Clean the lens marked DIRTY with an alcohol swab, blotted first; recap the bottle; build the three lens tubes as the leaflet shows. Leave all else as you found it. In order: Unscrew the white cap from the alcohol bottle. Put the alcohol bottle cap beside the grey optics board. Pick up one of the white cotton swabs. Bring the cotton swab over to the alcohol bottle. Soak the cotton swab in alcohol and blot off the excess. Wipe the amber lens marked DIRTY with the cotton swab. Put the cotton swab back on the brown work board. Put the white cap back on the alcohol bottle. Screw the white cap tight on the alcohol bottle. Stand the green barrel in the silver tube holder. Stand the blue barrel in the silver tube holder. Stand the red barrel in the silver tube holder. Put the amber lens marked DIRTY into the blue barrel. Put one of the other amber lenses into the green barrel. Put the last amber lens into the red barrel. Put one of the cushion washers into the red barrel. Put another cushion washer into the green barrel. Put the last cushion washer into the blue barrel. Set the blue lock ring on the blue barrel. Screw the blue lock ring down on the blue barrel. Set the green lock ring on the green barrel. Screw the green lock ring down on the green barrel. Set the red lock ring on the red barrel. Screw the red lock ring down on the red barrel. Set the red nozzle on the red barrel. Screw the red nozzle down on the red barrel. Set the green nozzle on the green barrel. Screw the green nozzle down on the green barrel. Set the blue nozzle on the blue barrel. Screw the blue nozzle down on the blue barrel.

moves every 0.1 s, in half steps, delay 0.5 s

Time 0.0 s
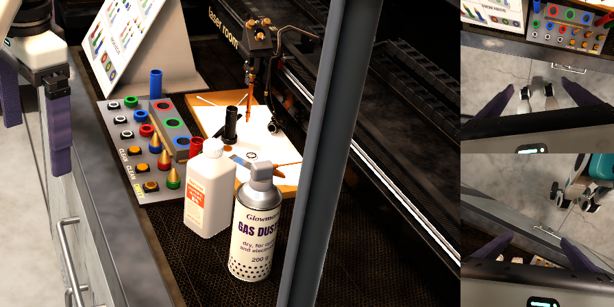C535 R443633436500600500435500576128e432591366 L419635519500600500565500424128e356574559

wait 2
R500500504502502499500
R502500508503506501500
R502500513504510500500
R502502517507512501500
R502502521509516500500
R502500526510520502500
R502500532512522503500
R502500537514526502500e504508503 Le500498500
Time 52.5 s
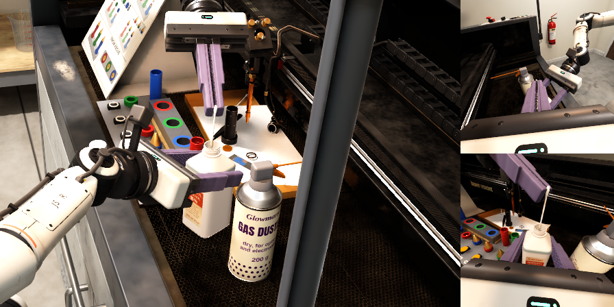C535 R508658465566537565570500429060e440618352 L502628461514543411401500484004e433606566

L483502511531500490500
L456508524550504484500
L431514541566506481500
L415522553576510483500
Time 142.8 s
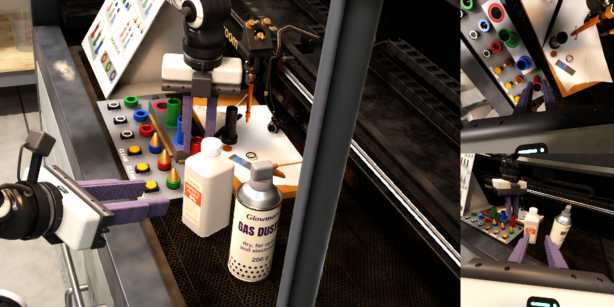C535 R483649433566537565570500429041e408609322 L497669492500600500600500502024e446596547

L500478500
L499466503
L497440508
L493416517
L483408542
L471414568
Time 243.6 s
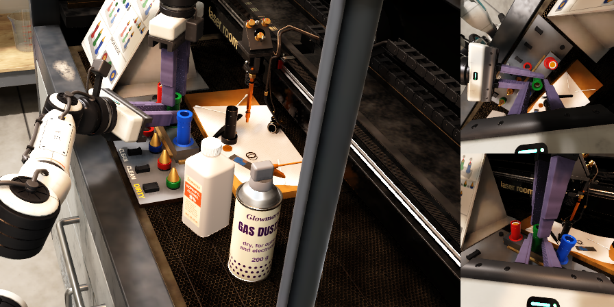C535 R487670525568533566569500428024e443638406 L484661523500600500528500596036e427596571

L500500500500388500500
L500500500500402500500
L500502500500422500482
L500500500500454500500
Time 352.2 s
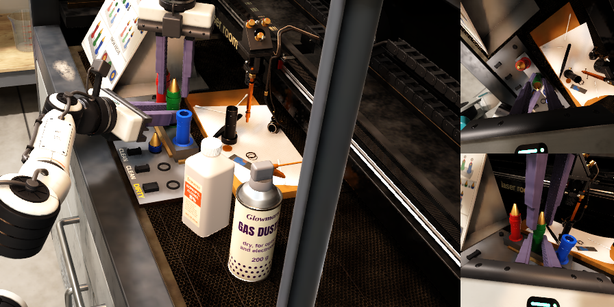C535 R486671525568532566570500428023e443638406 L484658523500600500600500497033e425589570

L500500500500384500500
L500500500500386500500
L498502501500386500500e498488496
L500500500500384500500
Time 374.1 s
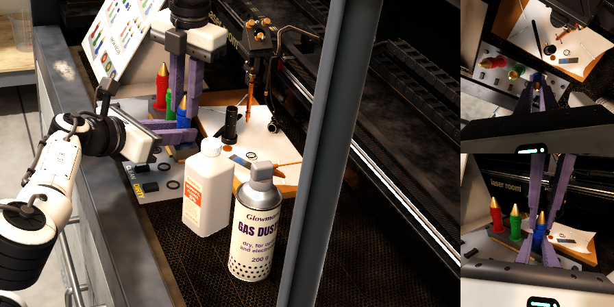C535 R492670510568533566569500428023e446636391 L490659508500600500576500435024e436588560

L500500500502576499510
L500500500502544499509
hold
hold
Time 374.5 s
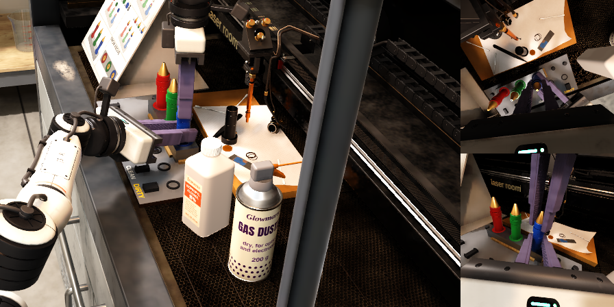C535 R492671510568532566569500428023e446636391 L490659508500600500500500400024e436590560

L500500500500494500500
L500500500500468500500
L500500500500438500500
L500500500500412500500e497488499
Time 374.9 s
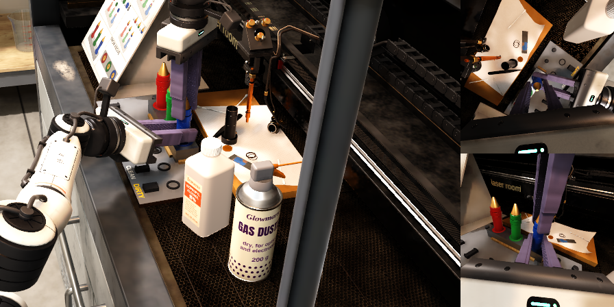C535 R492671510568532566570500428023e446636391 L490659508500600500454500411034e436592561

L500500500498394501500
L500500500498388501500
L500500500500386500500
L500500500500386500500e498486496
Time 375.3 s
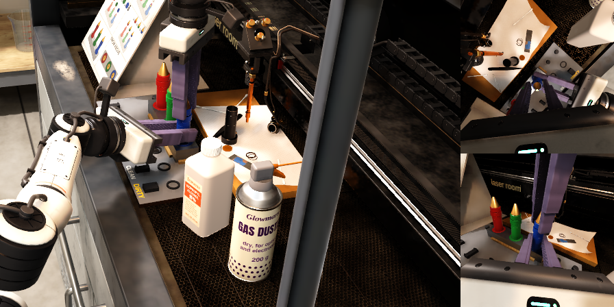C535 R492671510568532566570500428023e446636391 L490659508500600500470500405033e436591561

L500500500500386500500
L500500500500386500500
L500500500500386500500
L500500500498386501500e497488499
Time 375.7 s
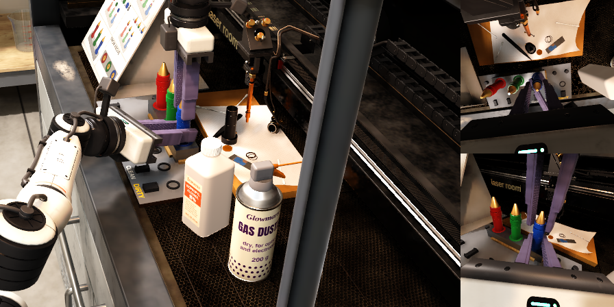C535 R492671510568532566570500428023e446636391 L490659508500600500546500411033e436590560

L500500500498386501500
L500498500500386500500
L500500500500386500500
L500500500500386500500e498486496
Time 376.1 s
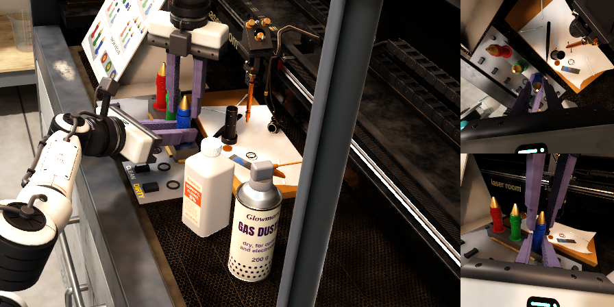C535 R492671510568532566570500428023e446636391 L490659508500600500598500478033e436588560

L500500500500386500500
L500500500500386500500
L500500500500386500500
L500500500500386500500e496480493
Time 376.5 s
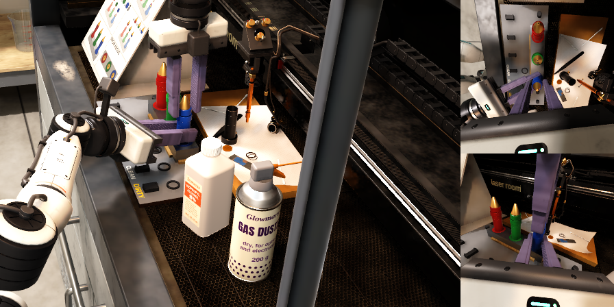C535 R492671510568532566570500428023e446636391 L490659508500600500580500560033e435585559

L500500500500388500500
L500500500500388500500
L500500500500388500500
L500500500500402500500
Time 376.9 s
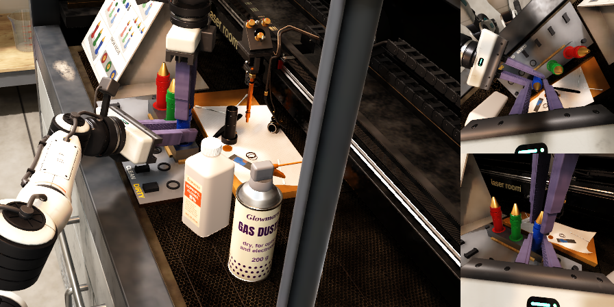C535 R492671510568532566570500428023e446636391 L490659508500600500506500600033e435583559

L500498500500424500482
L500500500500456500500
L500500500
hold
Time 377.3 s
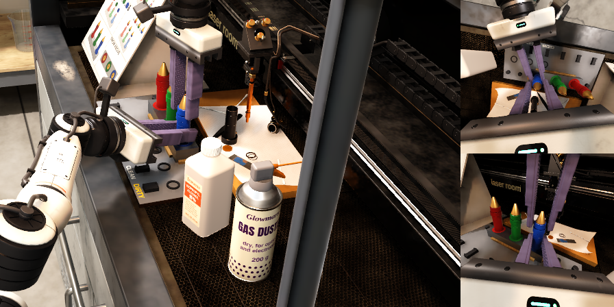C535 R492671510568532566570500428023e446636391 L490659508500600500428500570033e434580557

hold
hold
L500500500500532500500
L500500500500566500500
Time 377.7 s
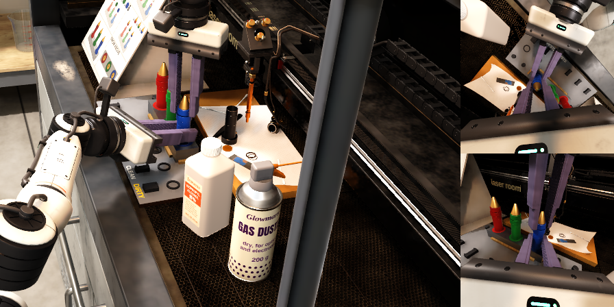C535 R492671510568532566570500428023e446636391 L490659508500600500405500530024e434578557

L500500500500590500500e503506501
L500500500500604500500
L500500500500612500500
L500500500500614500500
L500500500500614500500
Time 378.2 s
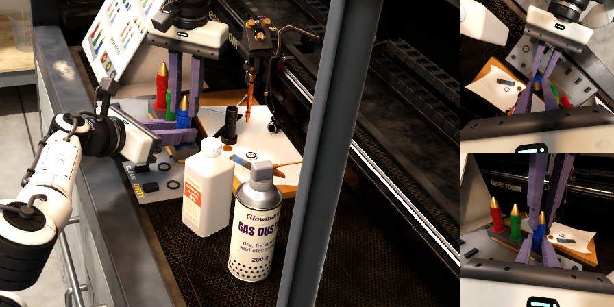C535 R492671510568532566570500428023e446636391 L490659508500600500408500539024e434578557

L500500500502614499500e501508502
L500500500502614499500
L500500500500614500500
L501500502500614500500
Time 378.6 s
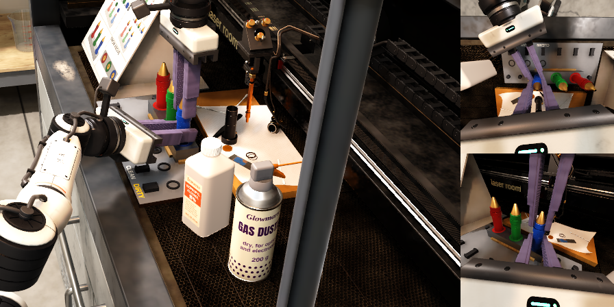C535 R492671510568532566569500428023e446636391 L490659508500600500459500591024e435581558

L501500502500614500500e501506502
L501500502502614499500
L500500500502614499500
L500502500502614499500
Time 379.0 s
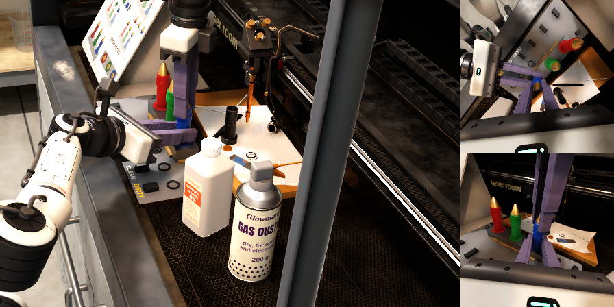C535 R492671510568532566569500428023e446637391 L490659507500600500543500590024e435584559

L501500502500614500500e501506502
L501500502500614500500
L500500500499614498500
L500500500501614497500
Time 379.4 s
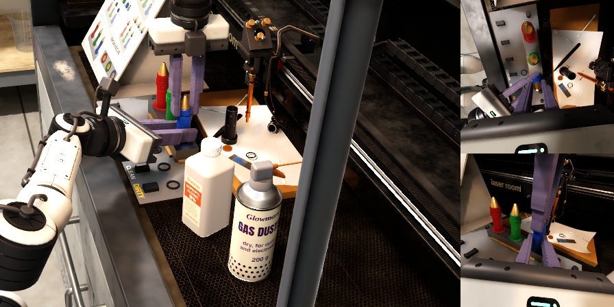C535 R492671510568532566570500428023e446636391 L490659507500600499597500525024e435586559

L500500500502614499500e502504499
L500500500500614500500
L500500500500610500500
L500500500500596500500
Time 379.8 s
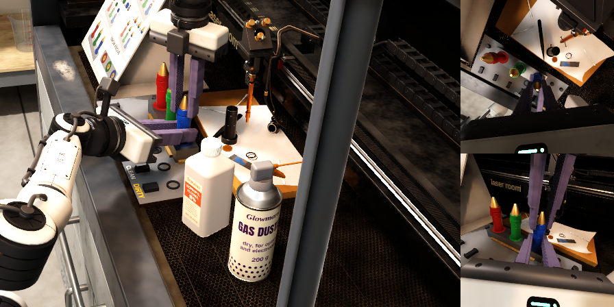C535 R492671510568533566570500428023e446636391 L490659508499600500582500443024e436588560

L500500500500578500510
L500500500500544500500
L500500500500514500500
hold
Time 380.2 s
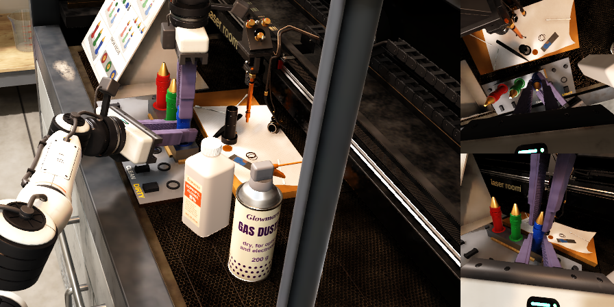C535 R492671510568532566569500428023e446636391 L490659508500600500520500402024e436590560

L500502500500494500500e499490498
L500500500500468500500e499490498
L500500500500438500500
L500500500500412500500
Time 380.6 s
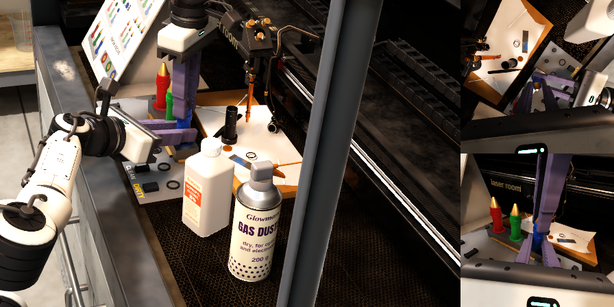C535 R492671510568532566569500428023e446636391 L490659508500600500455499411025e436592561

L500500500500394500500
L500500500500388500500e497488499
L500500500500386500500
L500498500500386500500
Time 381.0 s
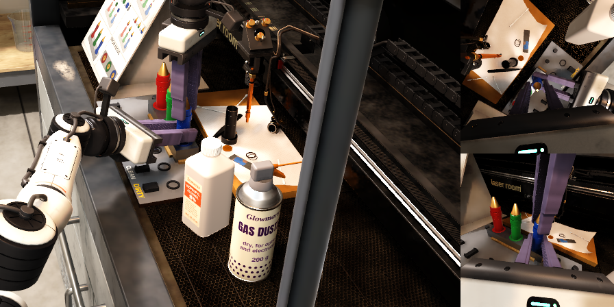C535 R492671510568532566570500428023e446636391 L490659508499600500464499407034e436591560

L500500500500386500500
L500500500500386500500e500488496
L500500500500386500500
L500500500500386500500
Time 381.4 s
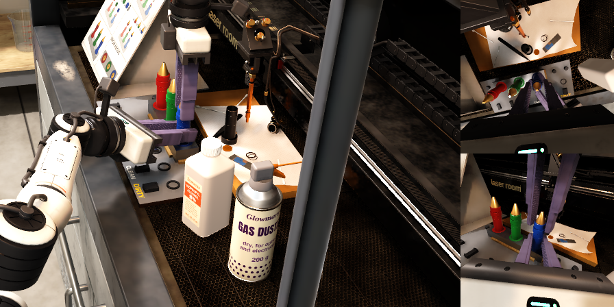C535 R492671510568532566570500428023e446636391 L490659508500600500537500407034e436590560

L500502500498386501500
L500500500500386500500e498486496
L500498500500386500500
L500498500500388500500
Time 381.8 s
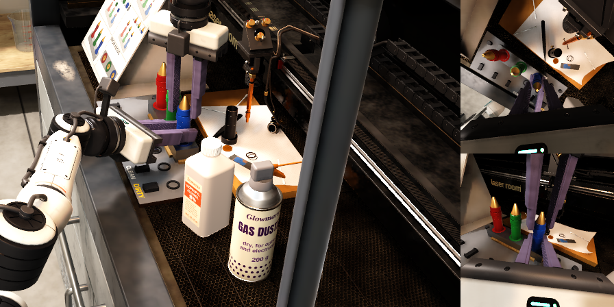C535 R492671510568532566570500428023e446636391 L490659508500600500595500468034e436588560

L500500500500386500500
L500500500500386500500e496484497
L500500500500386500500
L500500500500386500500
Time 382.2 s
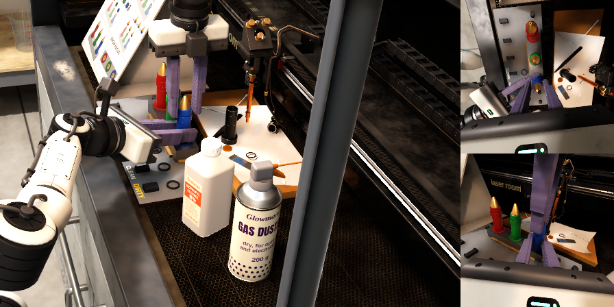C535 R492671510568533566570500428023e446636391 L490659508500600500586500551034e435586559

L500500500500386500500
L500500500500386500500e496482493
L500500500500390500500
L500500500500404500500
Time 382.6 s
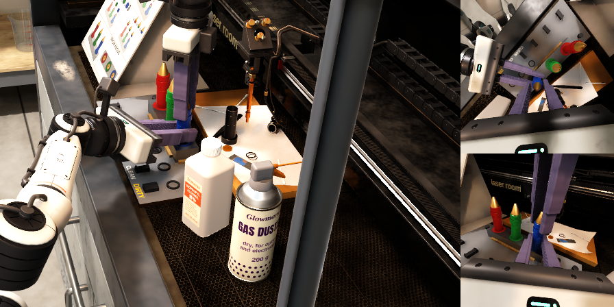C535 R492671510568532566570500428023e446636391 L490659508500600500517500599034e435583559

L500500500500424500481
L500500500500456500500
hold
L500500500500498500500
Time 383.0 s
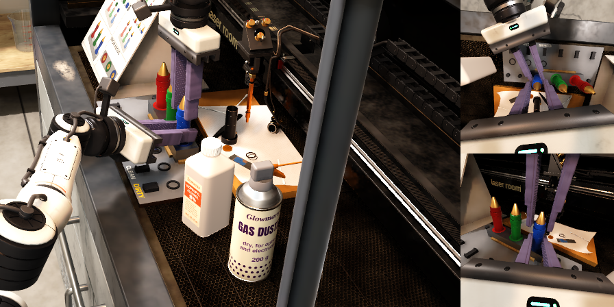C535 R492671510568532566570500428023e446636391 L490659508500600500444500583034e434580558

hold
L500500500
hold
hold
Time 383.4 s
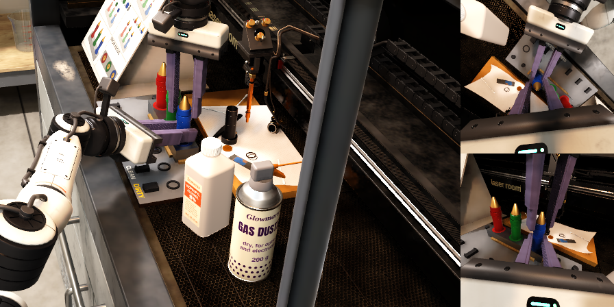C535 R492671510568532566570500428023e446636391 L490659508500600500405500530034e434578557

L500500500500532500500
L500500500500566500500
L500500500500590500500e503506501
L500500500500604500500
L500500500500612500500
L500500500500614500500
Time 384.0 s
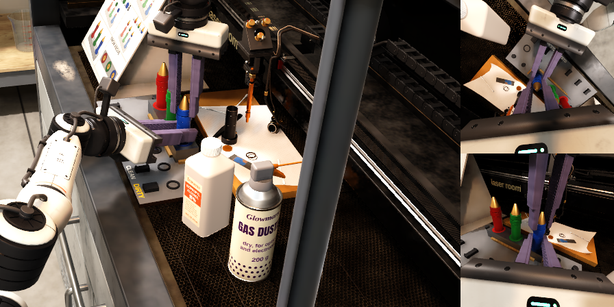C535 R492671510568533566570500428023e446636391 L490659508500600500404500529024e434578557

L500500500502614499500
L500500500502614499500e503508501
L500500500500614500500
L501500502500614500500
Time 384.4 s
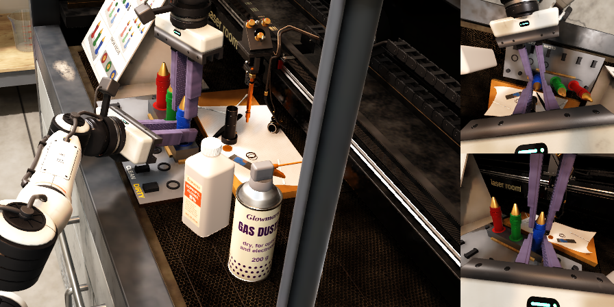C535 R492671510568532566569500428023e446636391 L490659508500600500441500580024e434580558

L499500503502614499500
L501500502502614499500e501506502
L500500500502614499500
L501500502502614499500
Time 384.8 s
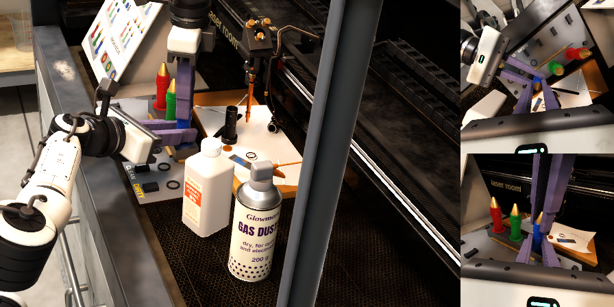C535 R492671510568532566569500428023e446636391 L490659507500600500512500599024e435583559

L501500502500614500500
L501500502500614500500e499506503
L500500500501614497500
L500500500501614497500
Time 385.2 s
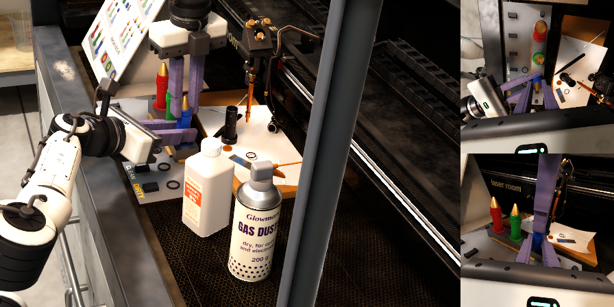C535 R492671510568532566570500428023e446636391 L490659507500600499589500546024e435586559

L500500500502614499500
L500500500500614500500e502504499
L500500500500614500500
L500500500500614500500
